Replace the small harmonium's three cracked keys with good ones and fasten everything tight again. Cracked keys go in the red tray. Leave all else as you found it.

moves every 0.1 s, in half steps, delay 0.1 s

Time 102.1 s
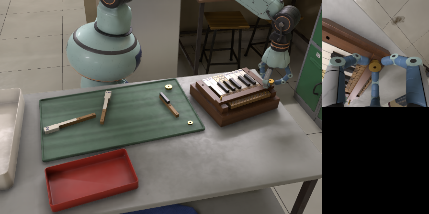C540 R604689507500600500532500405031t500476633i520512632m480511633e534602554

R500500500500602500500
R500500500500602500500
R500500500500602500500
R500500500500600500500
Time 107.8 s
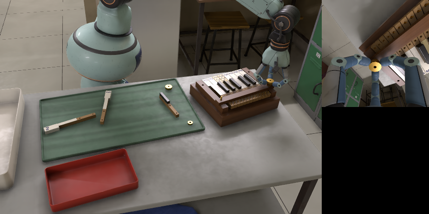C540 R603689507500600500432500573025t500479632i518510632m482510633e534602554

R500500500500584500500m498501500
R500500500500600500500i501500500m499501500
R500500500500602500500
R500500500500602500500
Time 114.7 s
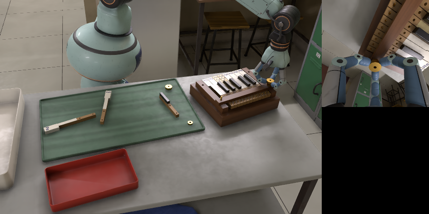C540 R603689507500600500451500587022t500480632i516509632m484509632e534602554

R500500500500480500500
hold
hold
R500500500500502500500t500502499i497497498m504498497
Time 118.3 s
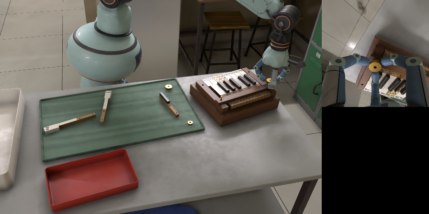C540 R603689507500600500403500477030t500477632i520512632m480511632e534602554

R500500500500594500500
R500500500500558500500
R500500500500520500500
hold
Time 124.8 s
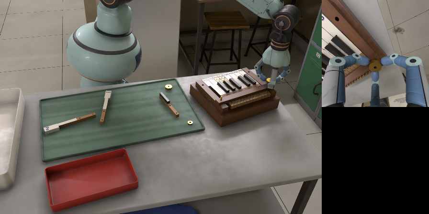C540 R604689507500600500566500425030t500476633i520511633m480511633e534602554

R498500498500602500500
R498500498500602500500
R500500500500604500500
R500500502500602500500
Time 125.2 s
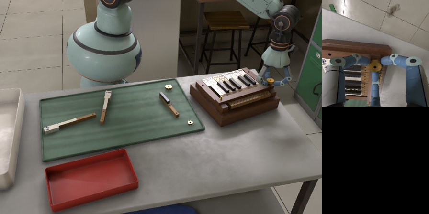C540 R603689507500600500484500401030t500476633i520511633m480511633e534601554

R500500502500602500500
R500500500500602500500
R500500500500602500500
R498500500500602500500
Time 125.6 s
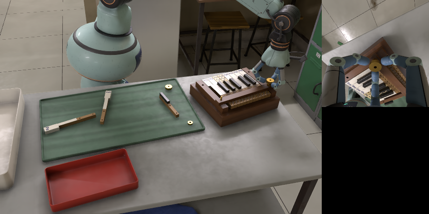C540 R603689507500600500425500434030t500476633i520511633m480511633e534602554

R500500500500600498500
R500500500500602500500
R500500500500602500500
R500500502500594500500
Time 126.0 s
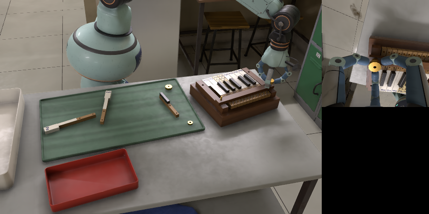C540 R603689507500600500400500505030t500476633i520511633m480511633e534602554

R500498502500560500500
R500500500
hold
R500500500500500500500
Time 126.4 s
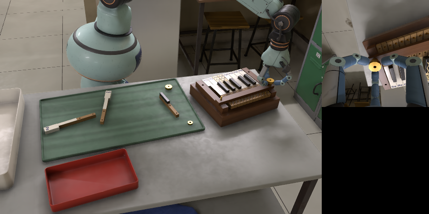C540 R603689507500600500408500540030t500476633i520511633m480511633e534601554

R500500500
Rt500505500i495498500m504498500
R500500500500498500500
R500500500500496500500t500505500m504498500
R500500500500492500500t500499500i496497500m504498500
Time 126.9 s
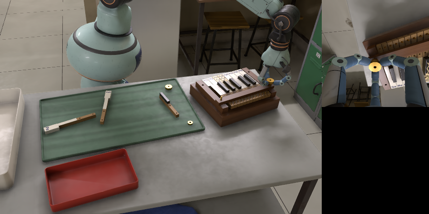C540 R603689507500600500408500539024t500480633i517510633m483510633e534601554

R500500500500484500500t500501498i498498498m502499498
R498500500500450500500t500503497i495497496m505497496
R500500500500416500500t500505497i495497496
R500500500500400500500
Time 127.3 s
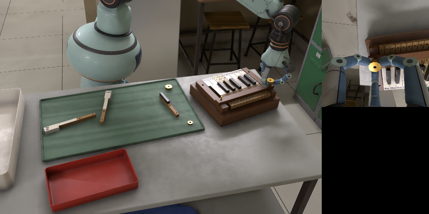C540 R603689507500600500400500503022t500479632i516509632m484509632e534601554

R500500500500398500500
R500498500500400500500
R500498500500396500500
R500498500500396500500
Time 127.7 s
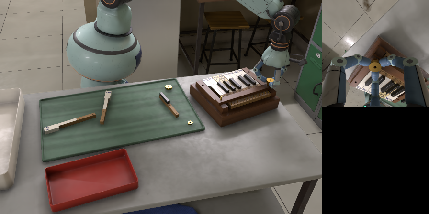C540 R603689507500600500420500440022t500480632i516509632m484509632e534602554

R500500500500398500500
R500500500500398500500
R500498500500398500500
R500498500500400500500
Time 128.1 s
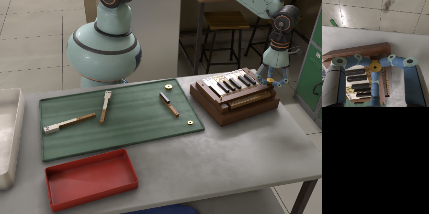C540 R603689507500600500486500401022t500480632i516509632m484509632e534602554

R500498500500398500500
R500498500500398500500
R500500500500398500500
R500500500500396500500
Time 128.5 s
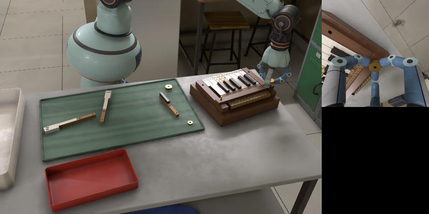C540 R604689507500600500566500425022t500480632i516509632m484509632e534602554

R500498500500396500500
R500498500500398500500
R500500500500398500500
R500500502500398500500
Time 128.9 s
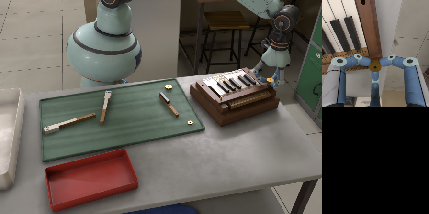C540 R604689507500600500599500484022t500480632i516509632m484509632e534602554

R500498502500398500500
R500498500500398500500
R500498500500398500500t500503499i496496497
R500500500500396500500
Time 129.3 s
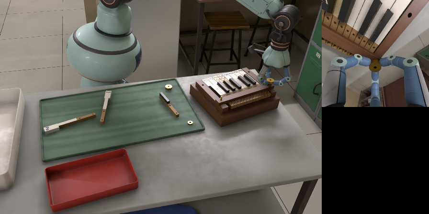C540 R604689507500600500582500558022t500480632i516510632m483509632e534602554

R500500500500396500500
R498498500498400500500
R498498500498398500500
R498498500500398500500
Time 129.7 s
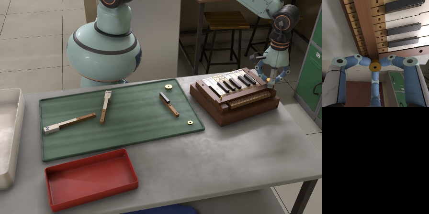C540 R603688507500600500517500598022t500480632i516509632m483509632e534601554

R500498500500398500500
R500496500500398500500
R498496500500404500500
R498496500500438500500
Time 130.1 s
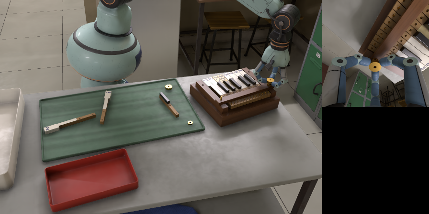C540 R603688507500600500444500583022t500480633i516509632m483509632e534601554

hold
hold
hold
R500500500t500502499i498498499m503499499
R500500500500502500500t500500499i499500500m501500500
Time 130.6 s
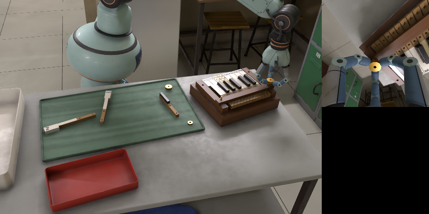C540 R603688507500600500430500571022t500480633i516509632m483509632e534601554

R500500500500508500500t500498500i502501500m498501500
R500500500500518500500t500496500i503502500m497502500
R500500500500548500500t500497500
R500500500500580500500t500499500i502501500
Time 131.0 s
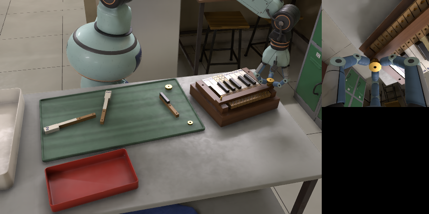C540 R603688507500600500445500583029t500476633i519511633m481511633e534601554

R500502500500594500500
R500502500500596500500i501501500
R500500500500596500500
R502500500500596500500
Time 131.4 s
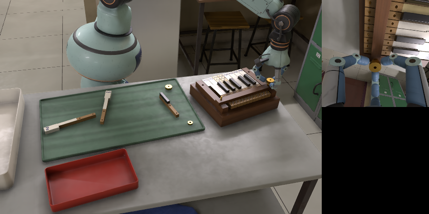C540 R603688507500600500514500599030t500476633i520512633m480511633e534601554

R502500500500596500500
R500500500502594500500
R500500500500596500500
R500500500500596500500
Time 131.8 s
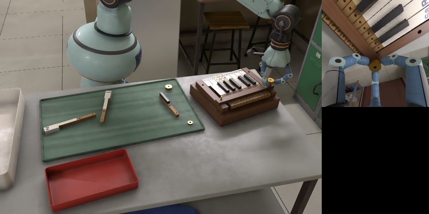C540 R604688507500600500571500571030t500476633i520512633m480511633e534602554

R500498500500596500500
R500500498500596500500
R500500498500596500500
R500500500500598498500
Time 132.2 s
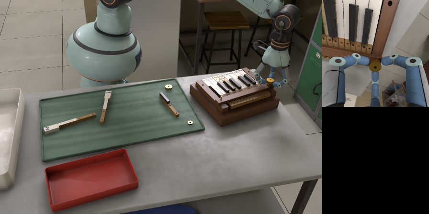C540 R604688507500600500600500496030t500476633i520512633m480511633e534602554

R500500500500594498500
R500500500500590500500
R500500500500556500500
R500500500500520500500
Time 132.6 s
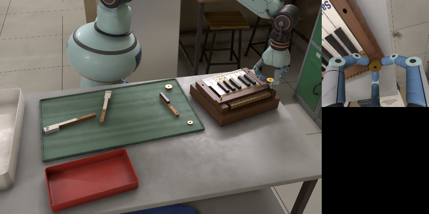C540 R604688507500600500580500440030t500476633i520512633m480511633e534601554

hold
hold
R500500500500498500500t500505500i496497500m504498500
R500500500500496500500
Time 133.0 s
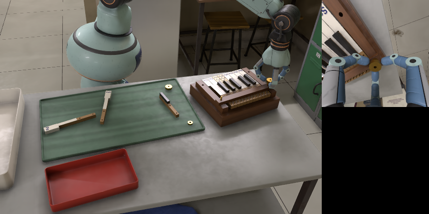C540 R604688507500600500579500439029t500477633i519511633m481511633e534601554

R500500500500492500500t500505500i495497500m504498500
R500500500500482500500t500499500i495497500m501500500
R500500500500452500500t500501499i498499498m503499498
R500500500500420500500t500503497i495497496m506497496
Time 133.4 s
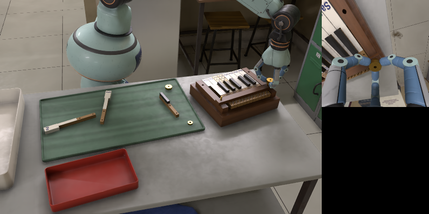C540 R604688507500600500590500456023t500479633i516509634m483510633e534601554

R500500500500406500500
R500500502500404500500
R500500502500404500500
R500500500500402500500
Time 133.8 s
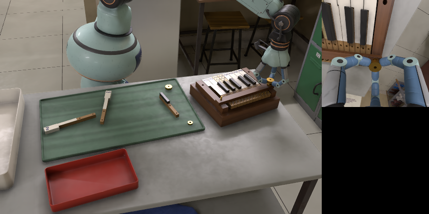C540 R604688507500600500596500526022t500480632i516509632m483509632e534601554

R500500500500404500500
R500500502500402500500
R500500502498402500500
R500498500498404500500
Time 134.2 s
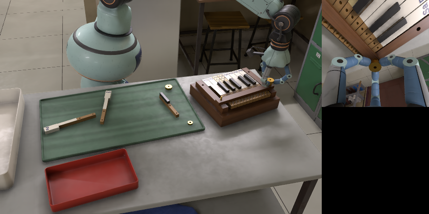C540 R604688507500600501561499579022t500480632i516509632m483509632e534602554

R498498500500404500500
R498500500500404502500
R500500500500404500500
R500498500500404500500
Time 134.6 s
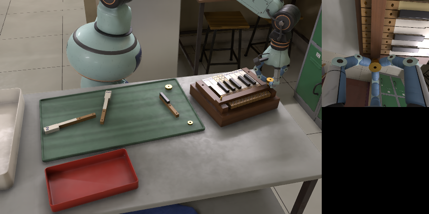C540 R604688507500600500483500599022t500480632i516509632m484509632e534602554

R498496500500404500500
R500496500500410500500
R500498500500444500500
R500500500500482500500
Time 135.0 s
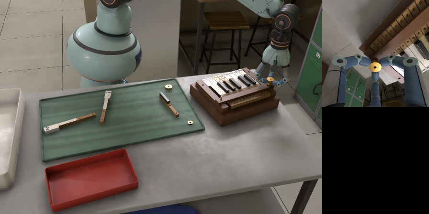C540 R603688507500600500432499573022t500480632i516509632m484509632e534601554

hold
hold
R500492500500504500500
R498484500500510500500
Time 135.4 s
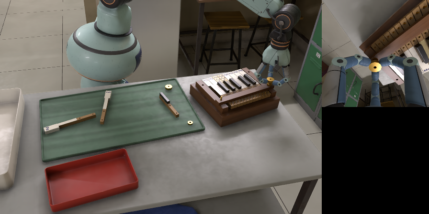C540 R603687507499600500430499572022t500480632i516509632m484509632e534601554

R490478497498518500500
R479478491500524500500t500503499i495497497m505496497
R458486484500528500500
R435496477500530500500
